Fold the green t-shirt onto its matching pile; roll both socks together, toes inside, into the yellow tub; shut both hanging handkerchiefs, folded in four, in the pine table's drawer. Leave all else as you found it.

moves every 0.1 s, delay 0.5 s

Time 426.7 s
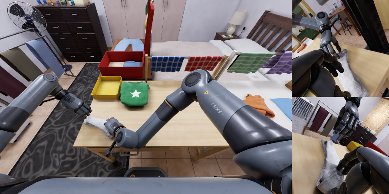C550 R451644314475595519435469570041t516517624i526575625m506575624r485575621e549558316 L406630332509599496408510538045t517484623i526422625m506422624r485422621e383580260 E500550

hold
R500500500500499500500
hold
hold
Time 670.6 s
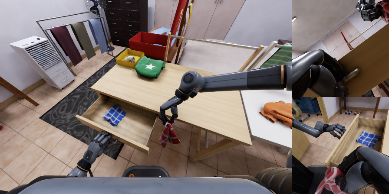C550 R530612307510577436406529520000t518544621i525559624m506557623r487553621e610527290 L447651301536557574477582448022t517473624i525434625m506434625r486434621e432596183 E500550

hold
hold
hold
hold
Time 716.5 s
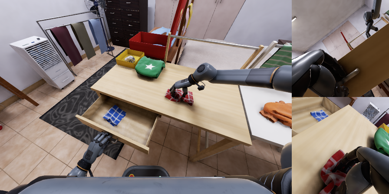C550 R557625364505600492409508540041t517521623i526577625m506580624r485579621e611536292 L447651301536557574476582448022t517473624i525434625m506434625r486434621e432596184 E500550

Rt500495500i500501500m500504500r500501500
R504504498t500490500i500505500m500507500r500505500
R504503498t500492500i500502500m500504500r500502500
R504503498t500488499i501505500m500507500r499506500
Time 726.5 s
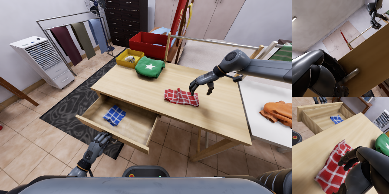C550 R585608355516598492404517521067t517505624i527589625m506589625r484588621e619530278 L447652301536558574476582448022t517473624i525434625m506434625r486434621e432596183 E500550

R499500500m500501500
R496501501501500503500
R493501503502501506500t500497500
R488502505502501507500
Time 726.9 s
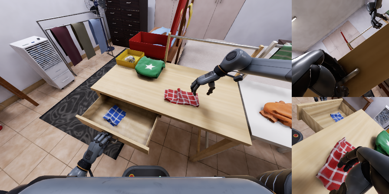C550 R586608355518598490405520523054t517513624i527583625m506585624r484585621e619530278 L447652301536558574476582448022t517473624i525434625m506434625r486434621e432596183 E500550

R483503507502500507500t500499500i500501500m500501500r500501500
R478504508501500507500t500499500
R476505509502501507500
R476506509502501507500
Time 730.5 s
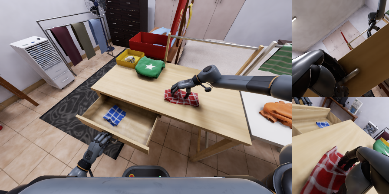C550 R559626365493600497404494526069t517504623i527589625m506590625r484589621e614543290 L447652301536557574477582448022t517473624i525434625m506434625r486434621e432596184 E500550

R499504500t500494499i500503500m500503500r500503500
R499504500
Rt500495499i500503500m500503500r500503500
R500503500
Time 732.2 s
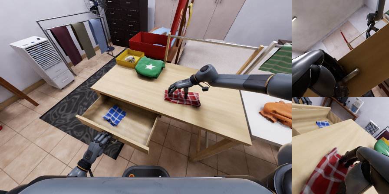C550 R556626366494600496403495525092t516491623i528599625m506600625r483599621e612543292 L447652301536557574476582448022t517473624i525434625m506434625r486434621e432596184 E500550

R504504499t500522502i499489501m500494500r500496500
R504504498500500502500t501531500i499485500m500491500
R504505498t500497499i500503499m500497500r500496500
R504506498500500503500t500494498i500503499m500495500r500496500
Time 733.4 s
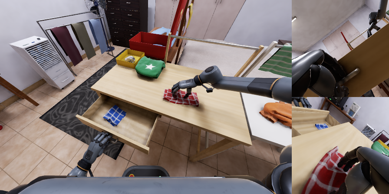C550 R559625365489599498404490525059t517510624i527586625m506586625r484586621e615544289 L447652301536557574477582448022t517473624i525434625m506434625r486434621e432596184 E500550

R500505500499500500500t500492500i500502500m500502500
R500505500t500492499i500502500m500502500r500502500
R500505500t500492499i500502500m500503500r500503500
R500505499t500493499i500503500m500503500r500503500
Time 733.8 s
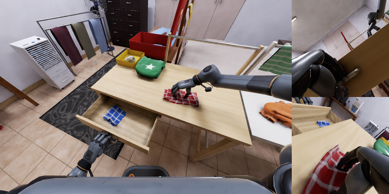C550 R559626365495600497403496525057t517511624i527585625m506585625r484585621e614543290 L447652301536557574477582448022t517473624i525434625m506434625r486434621e432596184 E500550

R499504499t500493500i500503500m500504500r500503500
R499504500t500494500i500503500m500505500r500503500
R499504500t500495500i500503500m500506500r500503500
R499504500500500500500t500496500m500506500
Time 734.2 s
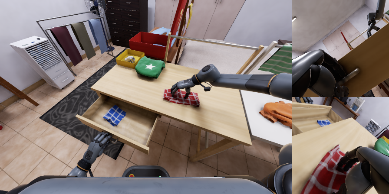C550 R559626365496600496403497526066t517504623i527587625m506587625r484588621e613542291 L447652301536557574477582448022t517473624i525434625m506434625r486434621e432596184 E500550

Rt500496500i500503500m500506500r500503500
R500504500m500506500
R499503500t500496500i500504500m500506501r500504500
R499503500
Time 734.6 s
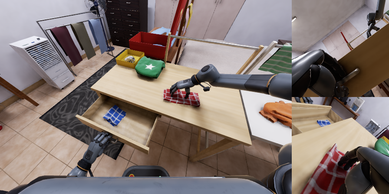C550 R558626365496600496403497525076t517498623i528591625m506591624r483592621e613543291 L447652301536557574477582448022t517473624i525434625m506434625r486434621e432596184 E500550

R499504500t500496499i500503500m500505500r500503500
R499504500
hold
Rt501499500
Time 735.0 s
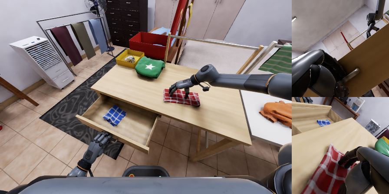C550 R557626366496600496403497525084t517495623i528594625m506597624r483595621e613543292 L447652301536557574476582448022t517473624i525434625m506434625r486434621e432596184 E500550

R500503500m500502500
Rt500501500
Rt500502501r500499500
Rt500508501i500497500m500499500r500496500
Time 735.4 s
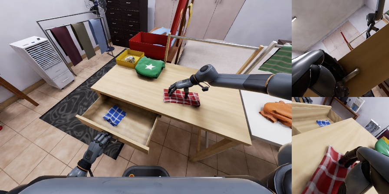C550 R556626366496600496403497525090t517492623i528598625m506600625r483598621e612543292 L447652301536557574476582448022t517473624i525434625m506434625r486434621e432596184 E500550

R500501499t500513502i500495501m500497500
R500498500t500517502i500493501m500495500
R500496500t500512501r500498500
R501495500t500508500i500496500m500497500r500498500
R501496500500499500500t500490498i501505499m500500501r500502500
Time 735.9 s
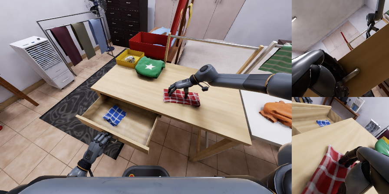C550 R556626366496600496403497525090t517493623i528598625m506601625r483598621e612543292 L447652301536557574476582448022t517473624i525434625m506434625r486434621e432596184 E500550

R502498499t500490499i500504499m500498500r500501500
R503500499t500492499
R504500498500499500500t500500499i500499500r500498500
R505500498t500502500r500495500
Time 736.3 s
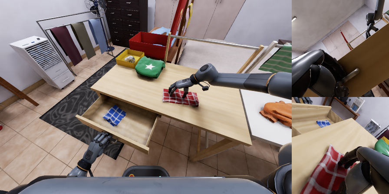C550 R556625365496600496403497525068t517508625i528591626m506596625r483594621e612542291 L447652301536558574476582447022t517473624i525434625m506434625r486434621e432596183 E500550

R506500497500499500500t500512501i500493501m500496500
R507500497t500503500i500497500
R507500497500499500500t500502499m500495500r500497500
R507500497t500499499i500499499
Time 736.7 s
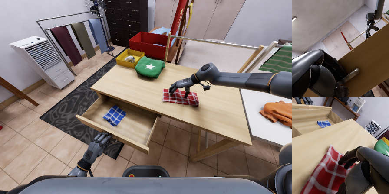C550 R558624365496600496403497524078t517500624i528594625m506594625r483594621e613541291 L447652301536558574476582447022t517473624i525434625m506434625r486434621e432596183 E500550

R507500498499499499500t500502500i500498500m500495500r500496500
R506500498i500497500
R504500498500499500500t500506500m500499500r500496500
R503500498t501516499i499492500m500497500r500497500
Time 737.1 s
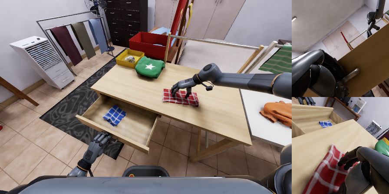C550 R560624364496600496403497523067t517506624i527589625m506591625r484590621e614541290 L447652301536558574476582448022t517473624i525434625m506434625r486434621e432596183 E500550

R503500499500499500500t500502500i500497500
R502502500t500503500r500497500
R500504500t500494500i500500499r500500499
R499504500t500496500
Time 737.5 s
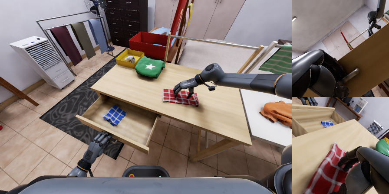C550 R563624363497600495402498522062t517508624i527587625m506586625r484586621e614541289 L447652301536558574476582448022t517473624i525434625m506434625r486434621e432596183 E500550

R500504500r500501500
R500504500
R500504500
R500504499
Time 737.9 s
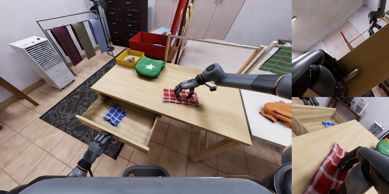C550 R564625363497600495402498520052t517515624i527583625m506583625r484582621e615541288 L447652301536558574476582448022t517473624i525434625m506434625r486434621e432596183 E500550

hold
Rt500499500
Rm500501500
R500504500500499499500t500501500i500499500m500500501r500498500
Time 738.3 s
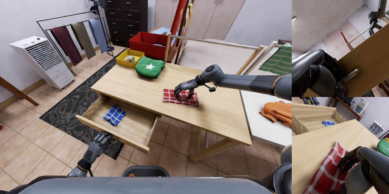C550 R564626363497600496402498521055t517511624i527582624m506583624r484583621e615542289 L447652301536557574476582448022t517473624i525434625m506434625r486434621e432596184 E500550

R499502500499499496500m500499500r500499500
R498501500498500493500t500503500i500497500m500498500r500498500
R498502500t500506500i500496500r501494500
R498502500t501516499i499491500m500496500
R500503500500500503500t500501500i500499501m500499501r500499500
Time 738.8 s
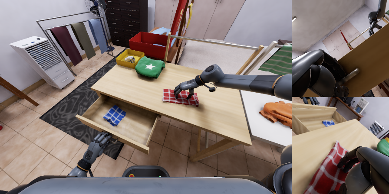C550 R564626363497600496402498520055t517511623i527582624m506583624r484583621e615542289 L447652301536557574476582448022t517473624i525434625m506434625r486434621e432596184 E500550

R501505500501500507500t500503499i500497500m500498500r500497500
R501504499501500505500t499496500i500501500m500498501r500499500
R499503499t499500500i500499500r500498500
R497503500t500502500i500498500r500496500
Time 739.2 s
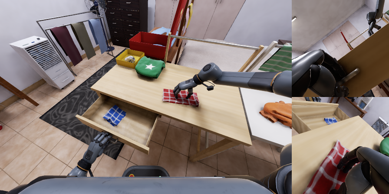C550 R563626363504600494402505520048t517515624i526579624m506580624r485578621e613540290 L447652301536557574477582448022t517473624i525434625m506434625r486434621e432596184 E500550

Rt501514498i499491499m500497499
R498504500500500501500t502526494i499485497m500494499r500496500
R498503500t503532490i499482495m500491498r500497500
R499502500t502521493i499487497m500491499r500495500
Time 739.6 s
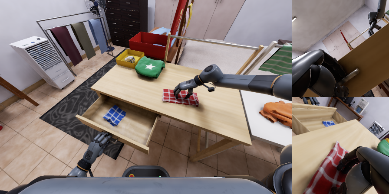C550 R562626363497600496402498520040t517519623i526576624m506577624r485576621e614542290 L447652301536557574476582448022t517473624i525434625m506434625r486434621e432596184 E500550

R499502500t500505499i500495500r501494500
R498501500t499495503i500499501m500497501r501493500
R498501500t499494504
R498501501t499492504i500502501m500500501r500498500
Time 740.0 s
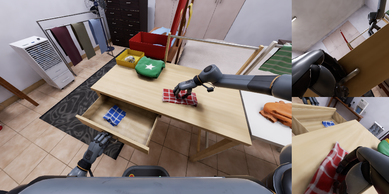C550 R561626363496600496402497520014t518537620i525564623m506572623r485571621e614543290 L447652301536557574476582448022t517473624i525434625m506434625r486434621e432596184 E500550

Rt499489504i500506502r500502500
R498501500t499487503i501508502m500502502r500503500
R498502500t499489503i500504502m500500502r500501500
R499502500t499490503
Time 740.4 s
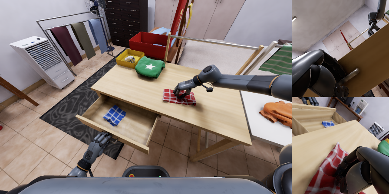C550 R561626363496600496402497520000t518545618i525558622m506565623r486564621e614543290 L447652301536557574476582448022t517473624i525434625m506434625r486434621e432596184 E500550

R499503500500500501500t499495502i500498500m500499501r500498500
R499504500t500502500i500497499m500499500r501494500
R499504500t501511497i499493498m500497499r501494500
Rt502519494i499490497m500495498
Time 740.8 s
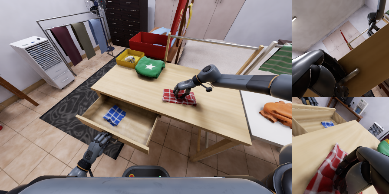C550 R560626363496600496402497520012t517535622i525564624m506564624r486565621e614543290 L447652301536557574476582448022t517473624i525434625m506434625r486434621e432596184 E500550

R498504501t502522492i499488496m500494498r500498500
R498502500500500501500t503522490i499488495m500493498r500498500
R498501500t503518491i499488495m500494498r500498500
R498501500t503518490i499486494m500495498r500498500e499498501
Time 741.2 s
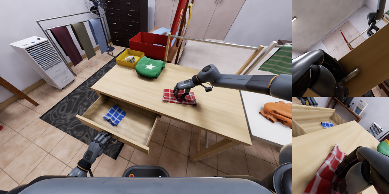C550 R559626364495600496402496520013t517533623i525562624m506563625r486561621e613543291 L447652301536557574476582448022t517473624i525434625m506434625r486434621e432596184 E500550

R498501500500500501500m500495498r500498500e499498501
R498501500t504518490i499485494r500498500
R498501501500500501500
Rt500489505i500503502m500503503r500498500
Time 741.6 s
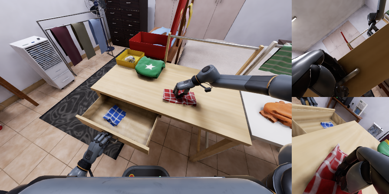C550 R558626364495600496402496520000t517548619i524556623m506556622r487557621e613543291 L447652301536557574476582448022t517473624i525434625m506434625r486434621e432596184 E500550

Rt500492505i500500502m500500503r500495500
Rt500495504i500499501m500499502
Rt500500502i500496500m500497501r500495500
Rt500501501i499495500m500496501
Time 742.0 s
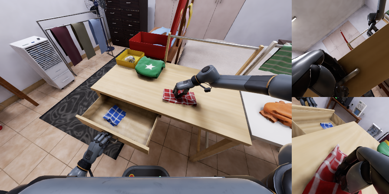C550 R557626364494600496402494520000t516549618i524556623m506555622r487554621e613543291 L447652301536557574476582448022t517473624i525434625m506434625r486434621e432596184 E500550

Rt500503501i499494500
Ri499493499m500495500
Rt501510496i499491497m500497498
Rt503524489i499483493m500492496
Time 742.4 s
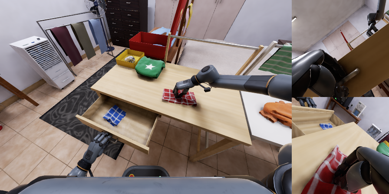C550 R557626364493600496402494520000t517543623i524556625m506554624r487550621e613543291 L447652301536557574476582448022t517473624i525434625m506434625r486434621e432596184 E500550

Rt506536481i498476489m500490494
Rt506536482m500489495
hold
hold
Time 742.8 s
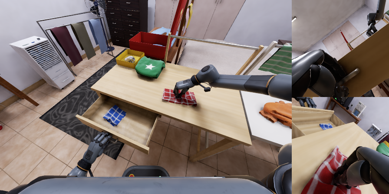C550 R557626364493600496402494520000t516544625i524554626m506550625r487547621e613543291 L447652301536557574477582448022t517473624i525434625m506434625r486434621e432596184 E500550

R501502500500500499500
R501499500499500496500t506533482
R500496500498500494500t505528485i498480491m500492495r500501500
R499492501499500494500t503516493i499487495m500495497r500502500
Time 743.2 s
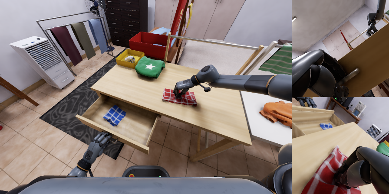C550 R557626364493600496402494520000t516547623i524553626m506549624r487547621e613543291 L447652301536557574476582448022t517473624i525434625m506434625r486434621e432596184 E500550

R499491501499500495500t501497499i500500499m500503499r499506500
R500492500499500495500t501492500i500502499m500505500
R500495500499500495500r500505500
R501498500t500492501i500505500m500506501r500505500
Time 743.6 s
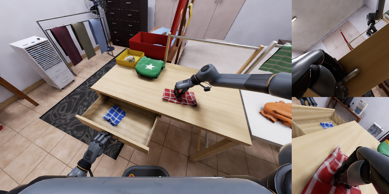C550 R557625364497600496402498520000t516547623i524553626m506549625r487547621e612542291 L447651301536558574476582447022t517473624i525434625m506434625r486434621e432596183 E500550

R501500499499500499500t500494500i500504500m500505500r500505500
R502500499499500499500t500495500i500504500m500505500r500505500
R502500500t500496500i500503500m500505500r500505500
R502500500t500496500i500504500m500504500r500505500
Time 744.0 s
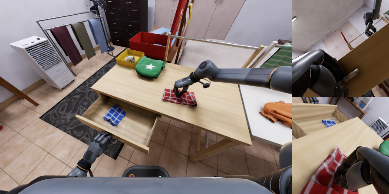C550 R557623364504600494402505520000t517544623i524554625m506551624r487552621e611538293 L447651301536557574476582448022t517473624i525434625m506434625r486434621e432596183 E500550

R503500499500500499500t500495500i500505500m500505500r500505500
R503500499r500504500
R502500500t500495500i500504500m500504500r500504500
R502500500t500496500i500504500m500504500r500504500
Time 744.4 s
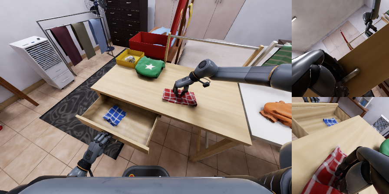C550 R558622364507599493402508520008t517535623i525559625m506559625r486559621e610537293 L447651301536558574476582448022t517473624i525434625m506434625r486434621e432596183 E500550

R502500500t500495500i500505500m500505500r500505500
R502500499t500496500m500504500
R503500499500500499500t500495500i500504500m500504500r500504500
Ri500504500m500504500r500504500
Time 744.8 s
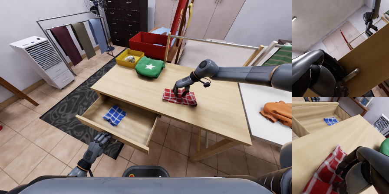C550 R559622363508599493403509520018t517530623i525564625m506564625r486565621e610536293 L447652301536557574476582448022t517473624i525434625m506434625r486434621e432596183 E500550

R502500500t500495500i500504500m500504500r500504500
R502500500t500492500i501507500m500507500r499507500
R502502499500500501500
R501504499501500503500t500496500
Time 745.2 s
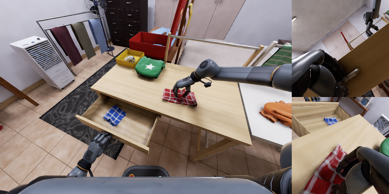C550 R560622363508599493403510520029t517524623i526569625m506570625r485570621e611537292 L447652301536558574476582448022t517473624i525434625m506434625r486434621e432596183 E500550

R501505500501500504500
R501505500501500505500
R501505500501500505500
R501505500501500504500
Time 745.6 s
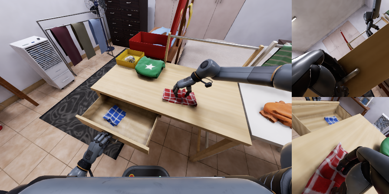C550 R561622363509599493403510520042t517517623i526576625m506576625r485576621e611536292 L447652301536558574476582448022t517473624i525434625m506434625r486434621e432596183 E500550

R501506499501500504500
R501505500501500505500
R501504500
R501504499500500501500
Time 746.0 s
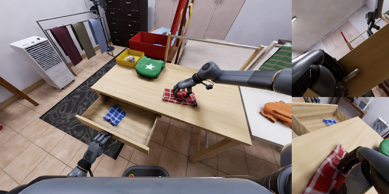C550 R561624363502600494402503520047t517515623i526578625m506579625r485579621e612539291 L447652301536558574476582447022t517473624i525434625m506434625r486434621e432596183 E500550

hold
hold
R500504500500500501500t500502500i500499500r500497500
R499504500t500508500i500496500m500498500r501494500
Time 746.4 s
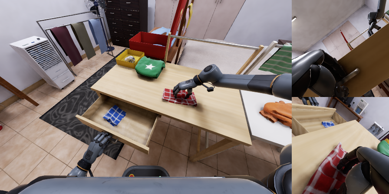C550 R561626363496600496402497520047t517515623i526578625m506578624r485579621e614542290 L447652301536557574476582448022t517473624i525434625m506434625r486434621e432596184 E500550

R498504500t501517498i499491499m500495499
Rt502528494i499485497m500492498
R497504500t503532491i499483496m500490498r500496500
R497503500500500501500t502519494m500492499r501494500
R498502499500500501500t500503500i500496500r501493500
R499501499t499495503m500497501
